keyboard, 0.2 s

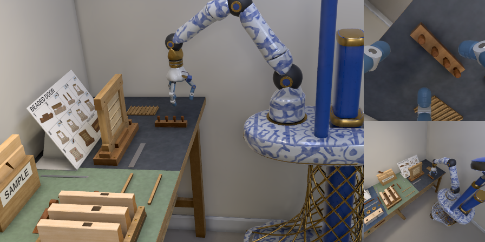R -69 773 1845, 1 100 0, -100 1 -9, 77, tips 0 -50 146, 44 25 147, -34 20 146. Base. Camera 908, -3 43 90, 100 8 0

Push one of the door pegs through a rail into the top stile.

> d1 f15 x21 thumb 0 9 0 index -8 -5 0 middle 8 -4 0
